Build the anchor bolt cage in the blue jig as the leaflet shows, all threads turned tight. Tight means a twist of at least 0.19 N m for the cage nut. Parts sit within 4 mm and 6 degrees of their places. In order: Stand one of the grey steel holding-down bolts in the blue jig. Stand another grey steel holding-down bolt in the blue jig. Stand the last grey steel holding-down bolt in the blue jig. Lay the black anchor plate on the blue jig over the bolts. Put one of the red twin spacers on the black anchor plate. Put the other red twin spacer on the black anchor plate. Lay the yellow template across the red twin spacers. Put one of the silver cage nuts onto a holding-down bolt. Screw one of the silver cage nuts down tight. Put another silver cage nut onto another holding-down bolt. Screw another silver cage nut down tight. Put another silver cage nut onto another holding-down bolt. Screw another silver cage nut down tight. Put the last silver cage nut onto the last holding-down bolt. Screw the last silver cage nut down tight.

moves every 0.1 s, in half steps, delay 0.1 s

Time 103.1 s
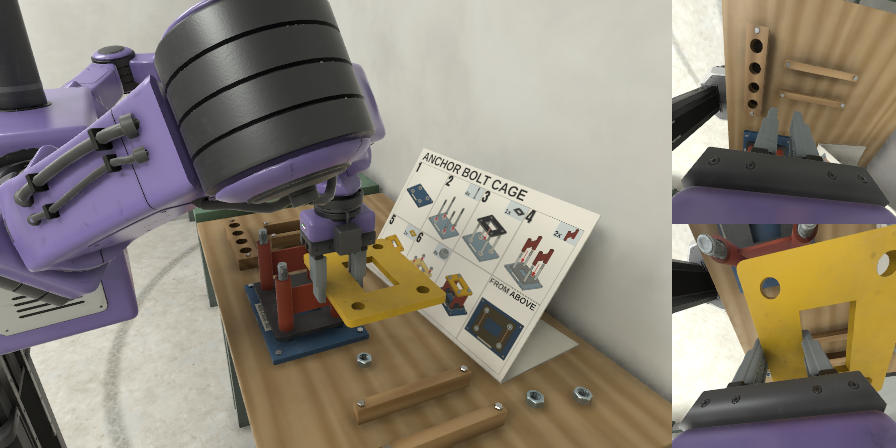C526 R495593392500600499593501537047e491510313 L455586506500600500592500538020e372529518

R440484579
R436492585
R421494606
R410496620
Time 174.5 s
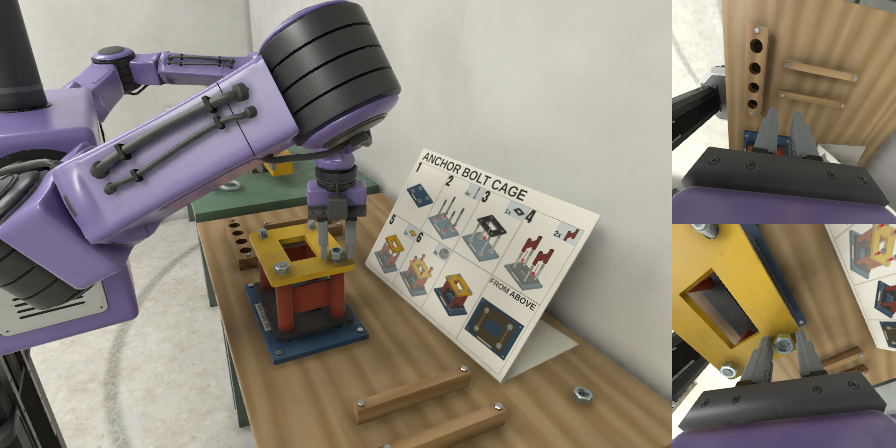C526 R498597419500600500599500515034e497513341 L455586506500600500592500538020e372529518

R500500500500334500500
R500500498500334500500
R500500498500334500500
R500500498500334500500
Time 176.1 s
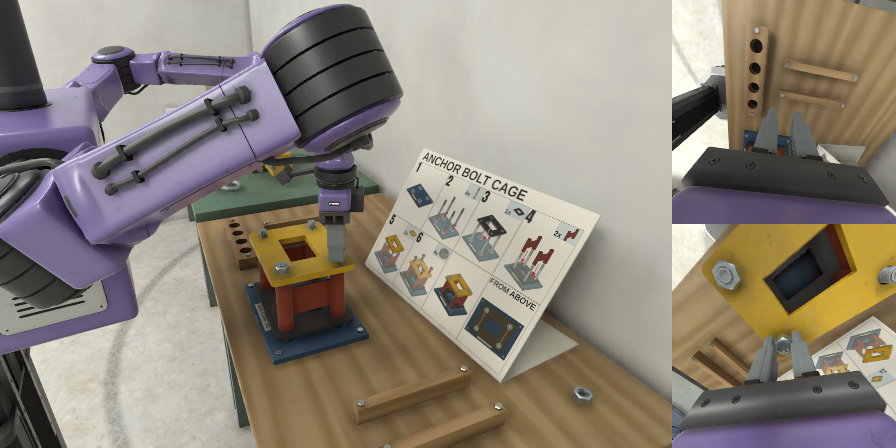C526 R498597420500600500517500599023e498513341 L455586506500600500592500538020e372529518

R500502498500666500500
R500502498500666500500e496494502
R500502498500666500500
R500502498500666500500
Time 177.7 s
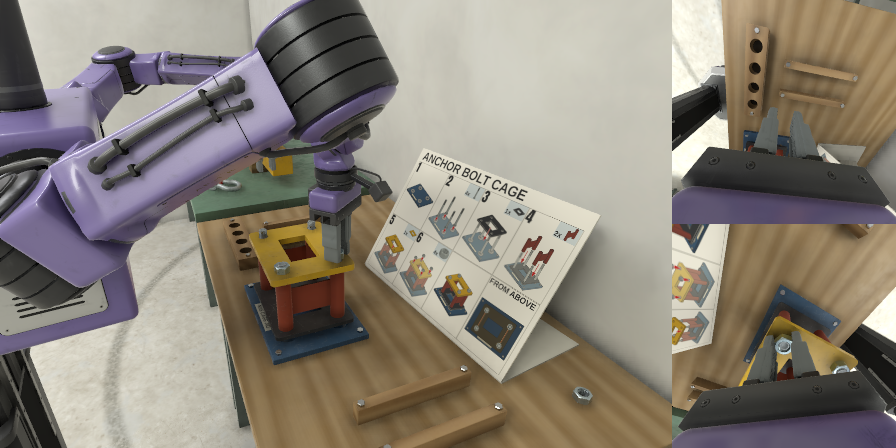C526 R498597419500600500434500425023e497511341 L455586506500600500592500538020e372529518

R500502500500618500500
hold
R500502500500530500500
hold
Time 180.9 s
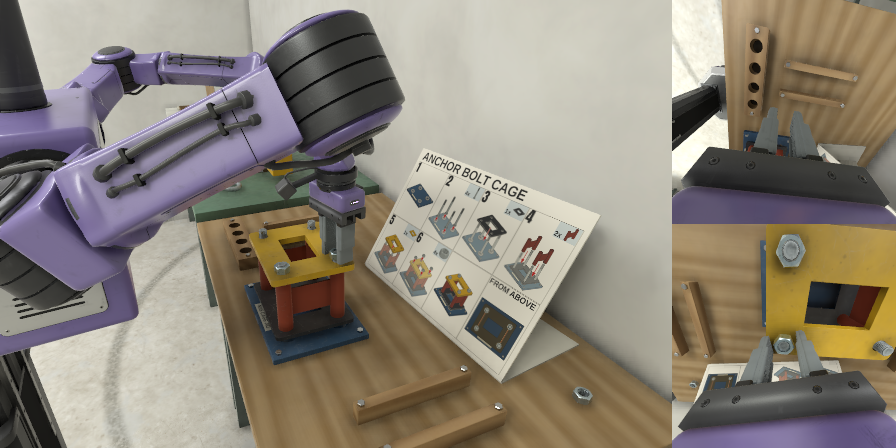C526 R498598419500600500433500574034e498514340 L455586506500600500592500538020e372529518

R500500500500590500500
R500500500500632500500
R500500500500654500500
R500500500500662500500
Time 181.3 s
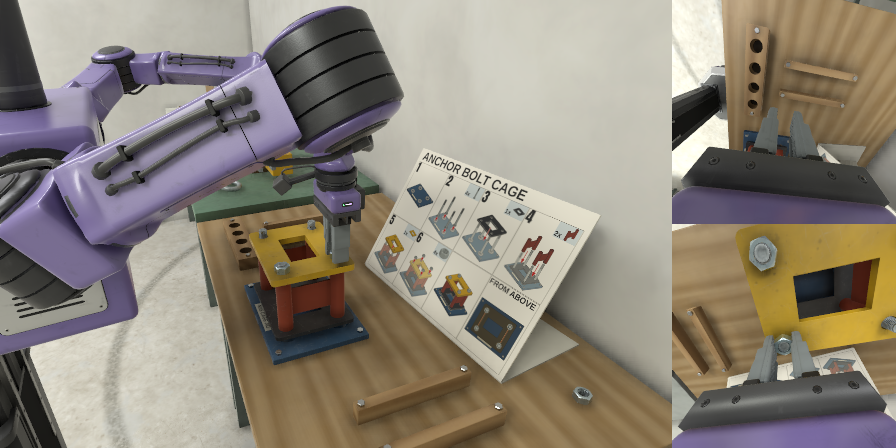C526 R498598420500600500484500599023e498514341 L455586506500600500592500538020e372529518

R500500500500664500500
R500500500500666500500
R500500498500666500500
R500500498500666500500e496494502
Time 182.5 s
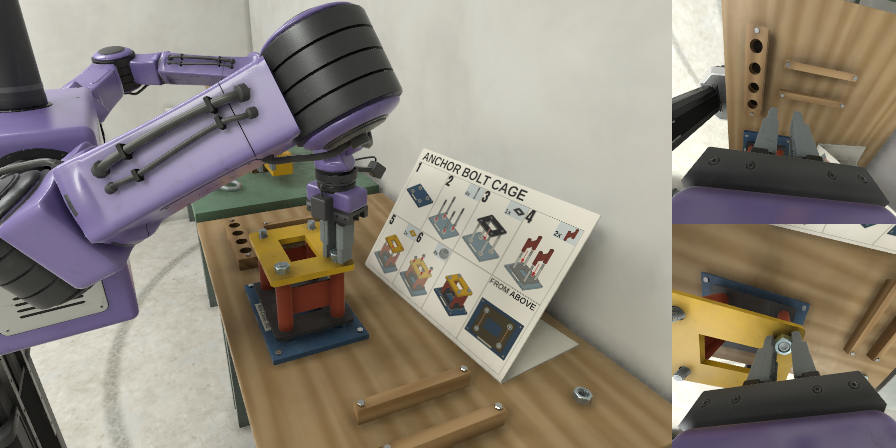C526 R498598420500600500559500419023e497513341 L455586506500600500592500538020e372529518

R498500500500666500500e496494504
R498500500500666500500
R498500500500666500500
R500502500500666500500
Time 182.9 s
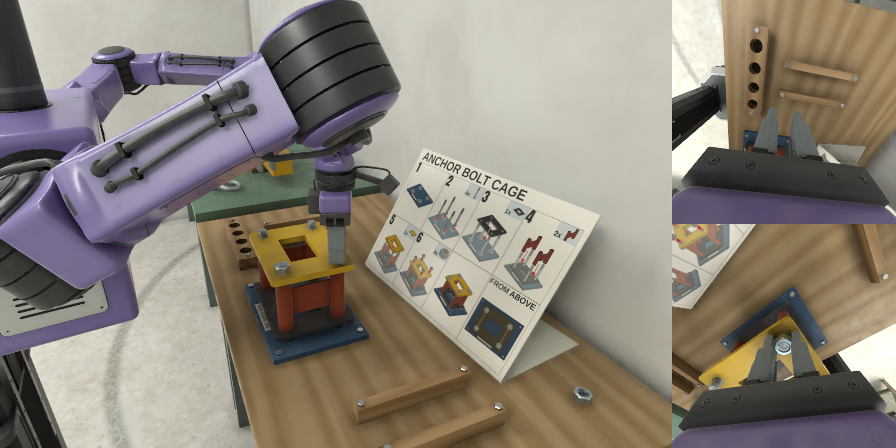C526 R498598420500600500473500404023e497512341 L455586506500600500593500538020e372529518

R500502500500666500500
R500502500500658500500
R500500500500618500500
hold
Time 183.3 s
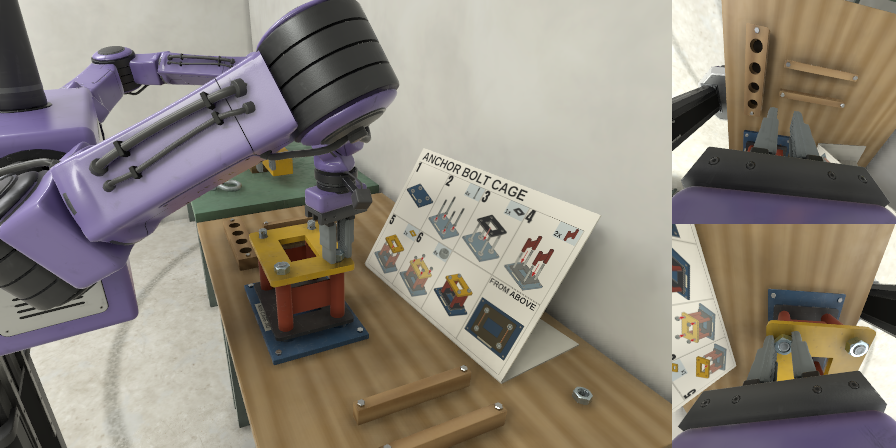C526 R498598419500600500414500449023e497512342 L455586506500600500592500538020e372529518

R500500500500530500500
hold
hold
hold
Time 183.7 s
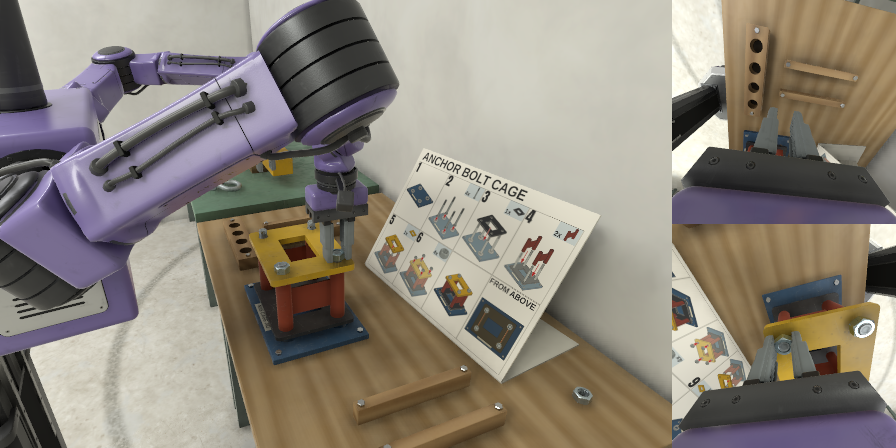C526 R498598419500600500405500467023e497512342 L455586506500600500592500538020e372529518

R498500500500450500511e498496502
R498500500500400500500
R500500500500358500500
R500500500500342500500
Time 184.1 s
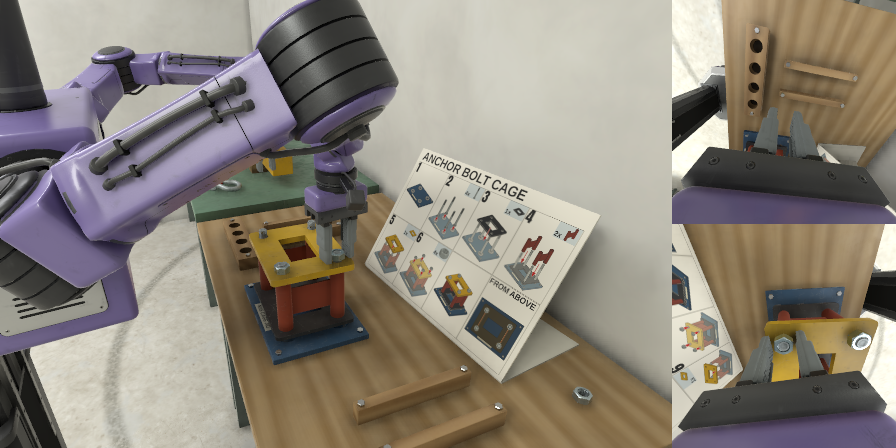C526 R498598420500600500425500434034e497512342 L455586506500600500592500538020e372529518

R500500500500336500500
R500500500500334500500
R500500500500334500500
R500500500500334500500
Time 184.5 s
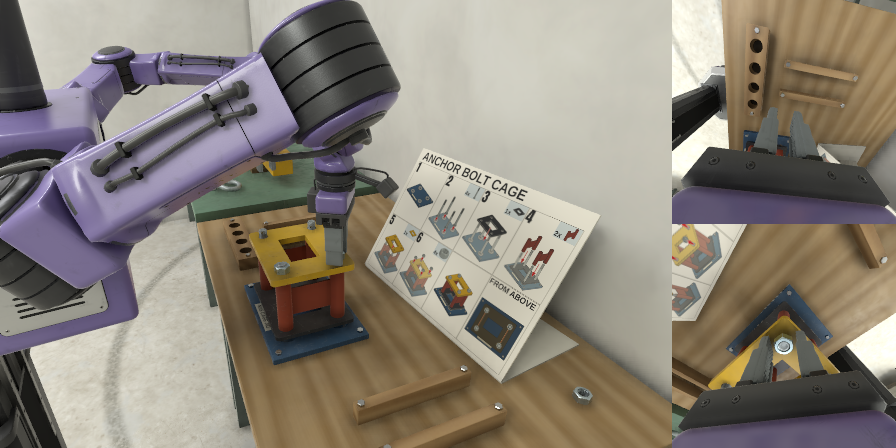C526 R498598420500600500493500400034e497512341 L455586506500600500592500538020e372529518

R500500500500334500500
R500500500500334500500
R500498498500334500500
R500498498500334500500
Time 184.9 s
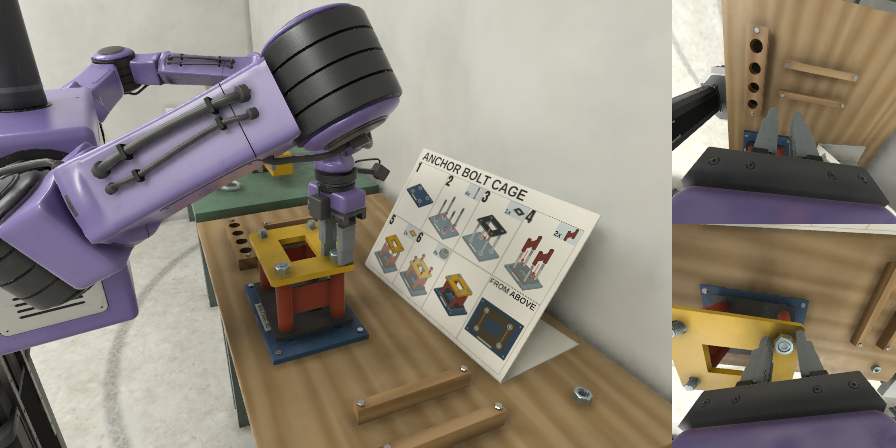C526 R498598420500600500581500441034e498513341 L455586506500600500592500538020e372529518

R500498500500334500500
R500500500500334500500
R500500500500334500500
R500500500500334500500
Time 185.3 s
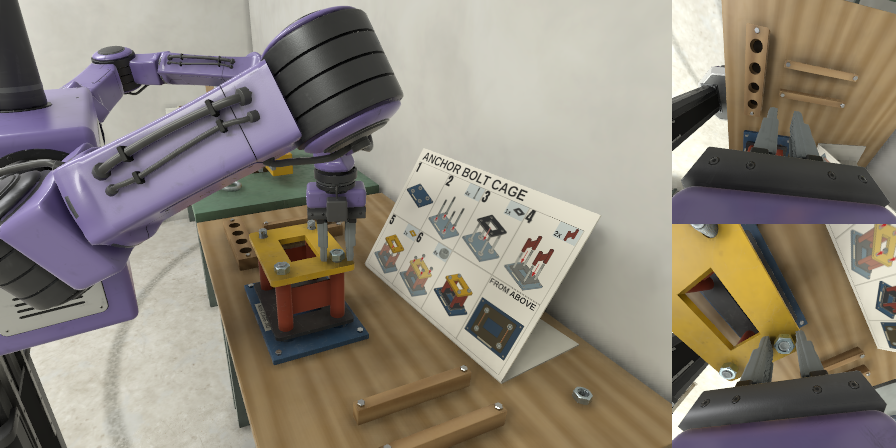C526 R498598420500600500597500526034e498514341 L455586506500600500592500538020e372529518

R500500500500334500500e498496502
R500500500500334500500
R500500500500334500500
R500500500500334500500
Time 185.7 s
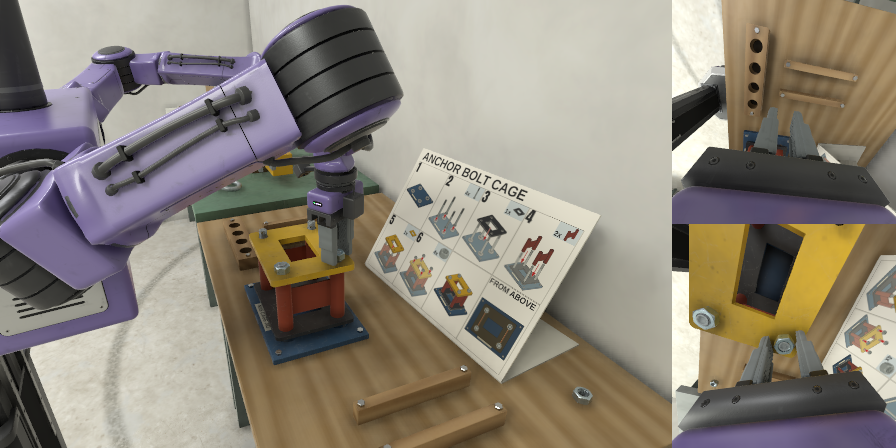C526 R498598420500600500540500592034e498513341 L455586506500600500592500538020e372529518

R500500500500334500500
R500500500498336500500
R500498498498350500500
R500498500500376500500
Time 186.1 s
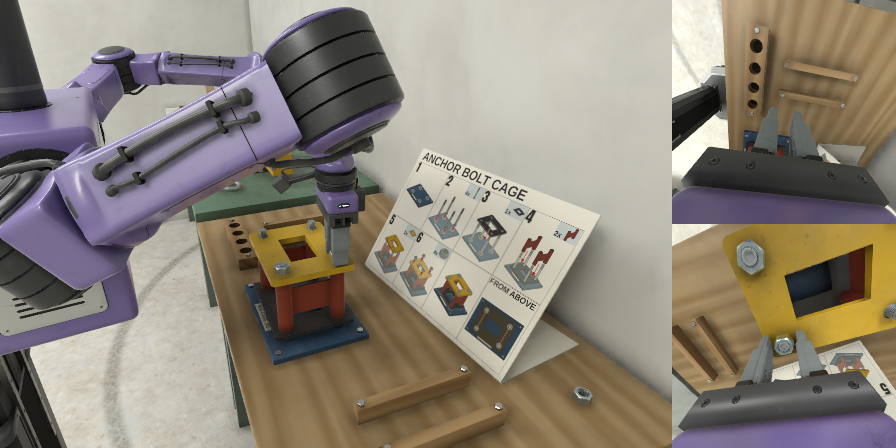C526 R498598420500600500455500589034e498514341 L455586506500600500592500538020e372529518

R500498500500446500500
R500500500500520500466
R500500500500590500500
R500500500500632500500
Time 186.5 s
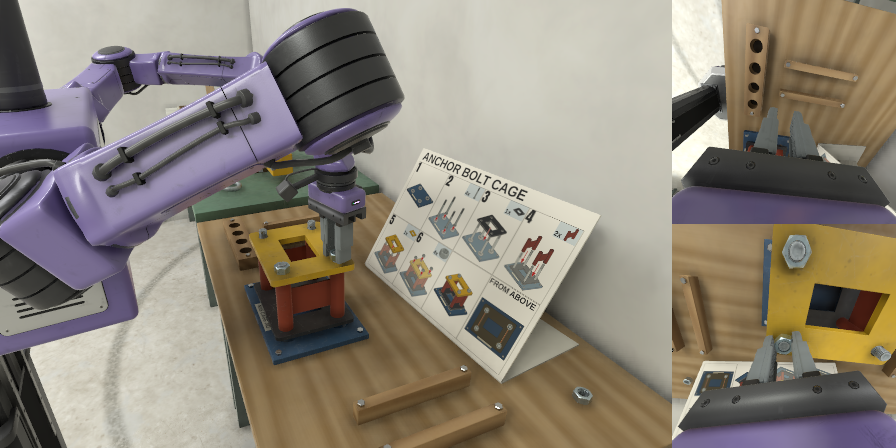C526 R498598420500600500440500580023e498514341 L455586506500600500592500538020e372529518

R500500500500654500500
R500500500500662500500e498496502
R500500500500664500500
R500500500500666500500
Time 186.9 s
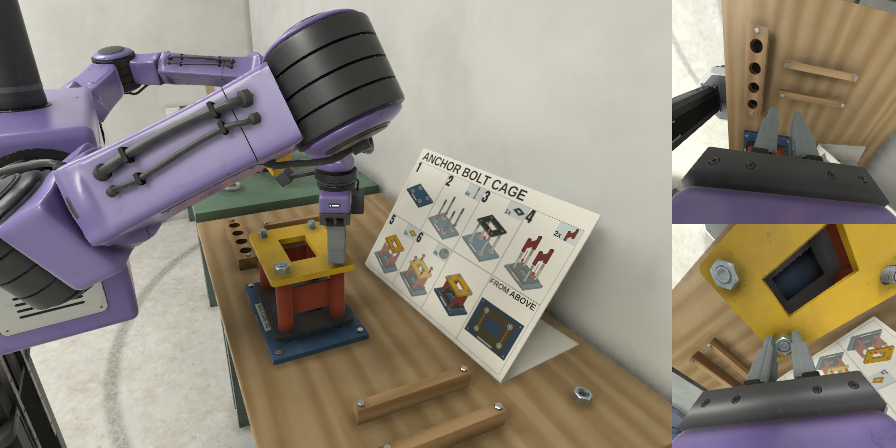C526 R498598420500600500527500596023e498514341 L455586506500600500592500538020e372529518

R500502500500666500500
R500502500500666500500
R500502498500666500500
R500502498500666500500e496494502
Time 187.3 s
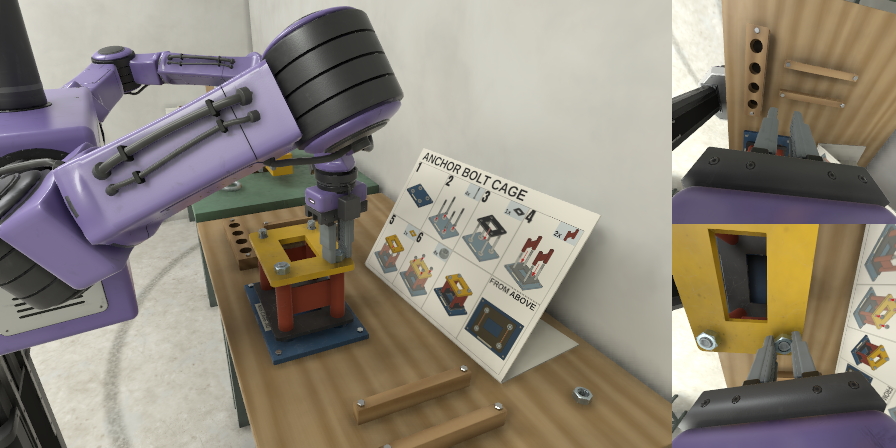C526 R498598420500600500592500539023e498514341 L455586506500600500592500538020e372529518

R500502500500666500500
R500502500500666500500
R498502500500666500500
R498502500500666500500
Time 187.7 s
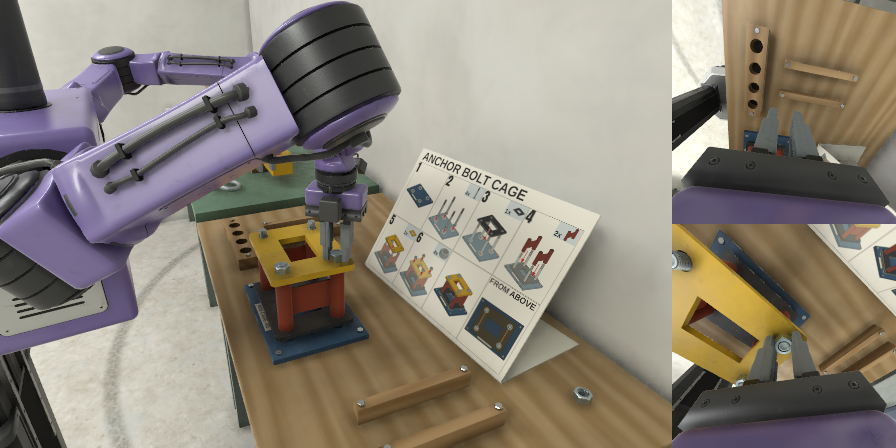C526 R498598420500600500593500462023e497513341 L455586506500600500592500538020e372529518

R498502500500666500500
R500502500500666500500
R500502500500666500500
R500502500500666500500
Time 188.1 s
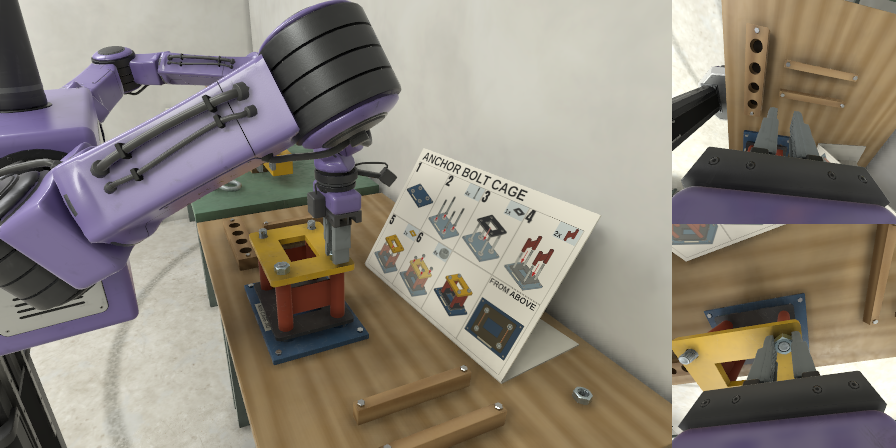C526 R498598420500600500529500404023e497513341 L455586506500600500592500538020e372529518

R498502500500666500500
R498502500500666500500
R498502500500666500500e496492504
R500502500500658500500
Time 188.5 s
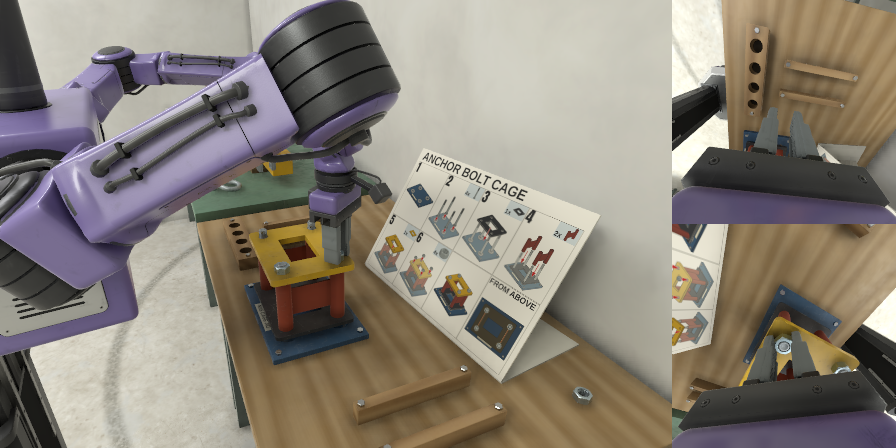C526 R498598420500600500434500425023e497512341 L455586506500600500592500538020e372529518

R500502500500618500500
hold
hold
hold
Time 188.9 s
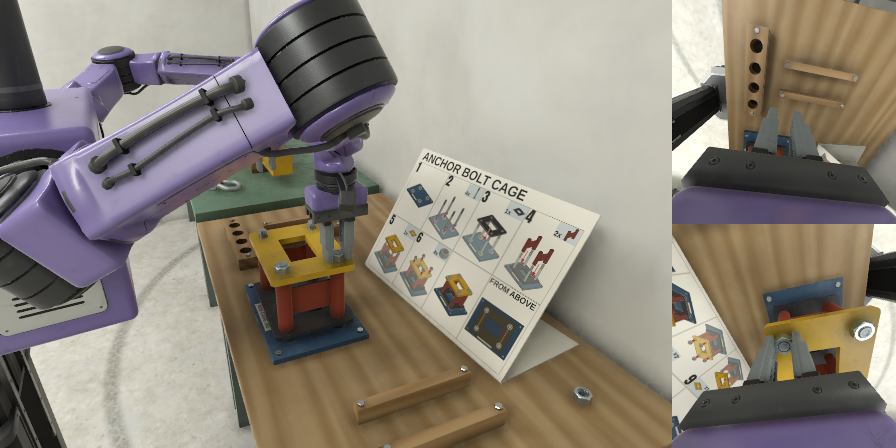C526 R498598420500600500406500465023e497511342 L455586506500600500592500538020e372529518

hold
hold
R500502500500452500511
R500502498500404500500
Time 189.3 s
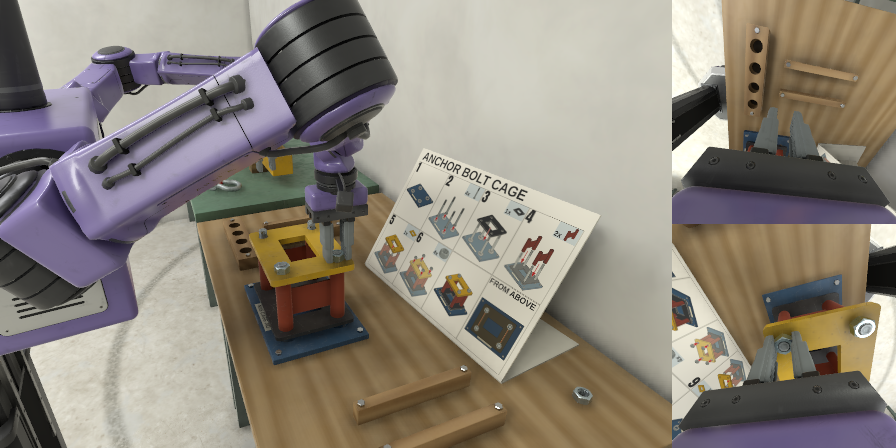C526 R498598420500600500407500464034e497511342 L455586506500600500592500538020e372529518

R500500498500362502500
R500498498500346500500
R500498500500340500500
R500500500500338500500
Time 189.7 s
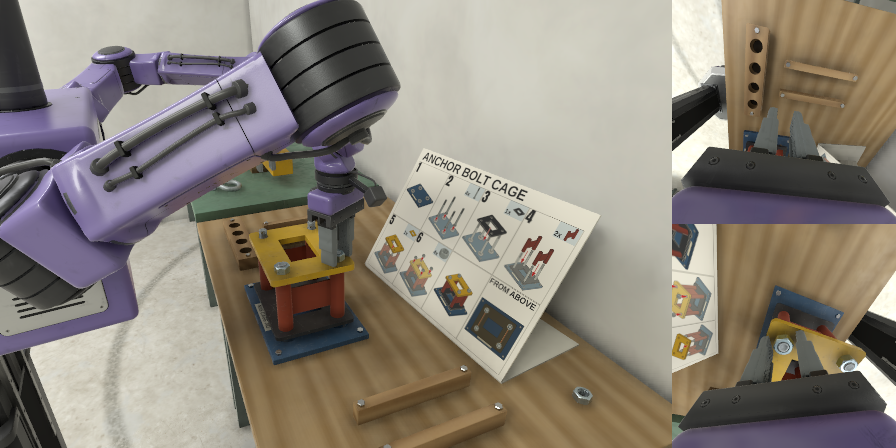C526 R498598419500600500458500409034e497512341 L455586506500600500592500538020e372529518

R500500500500338500500
R500500500500338500500
R500500500500338500500
R498500500500338500500
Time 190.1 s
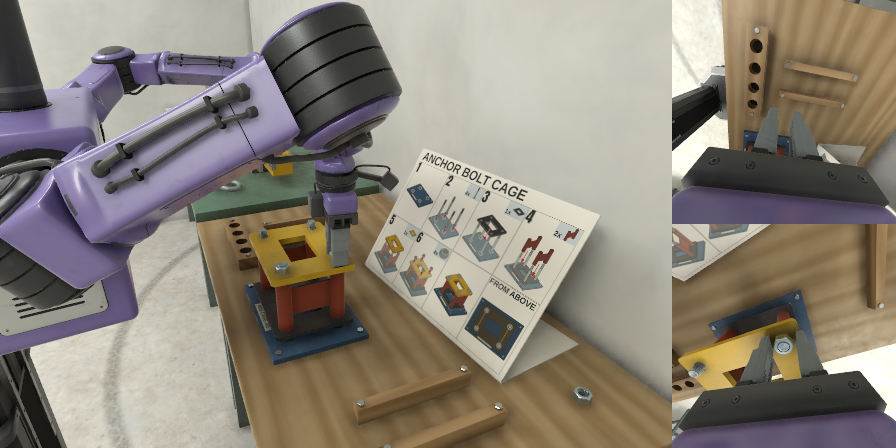C526 R498598419500600500533500406034e498513341 L455586506500600500592500538020e372529518

R498500500500338500500
R500500500500338500500
R500500500500338500500
R500500500500340500500
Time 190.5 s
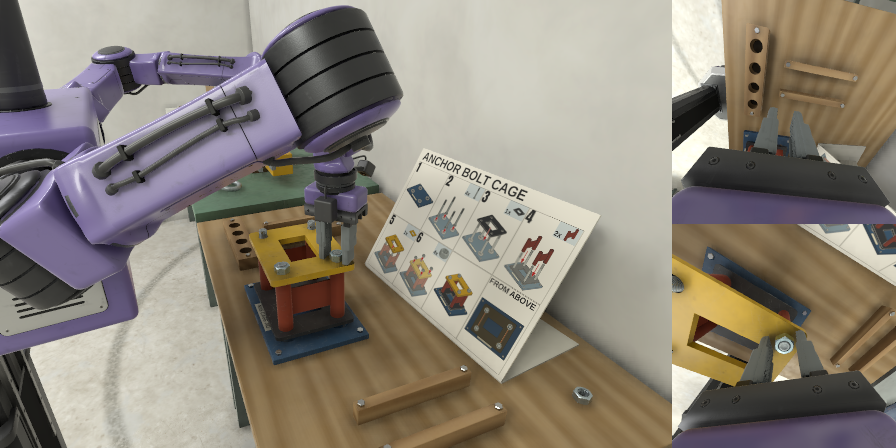C526 R498598419500600500594500465034e498513341 L455586506500600500592500538020e372529518

R500500500500340500500
R500500500500338500500
R500500500500338500500
R500500500500338502500e498496500
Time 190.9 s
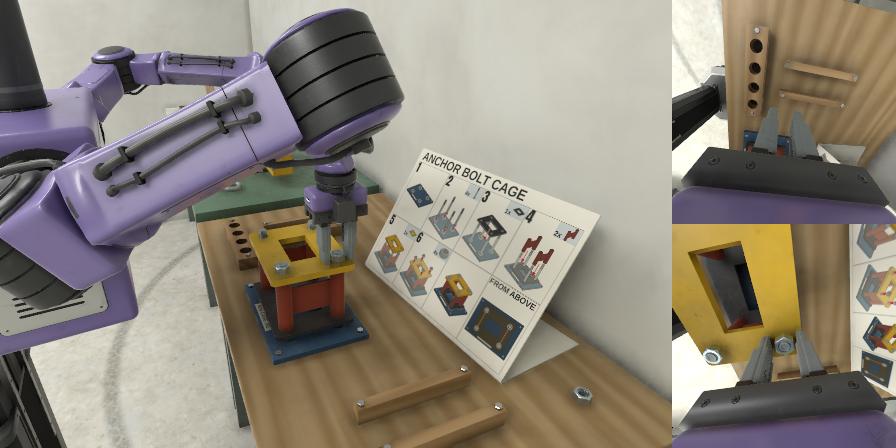C526 R498598419500600500587500549034e498514341 L455586506500600500592500538020e372529518

R500500500500338502500
R500500500500338500500
R500500500500338500500
R500500500500338500500
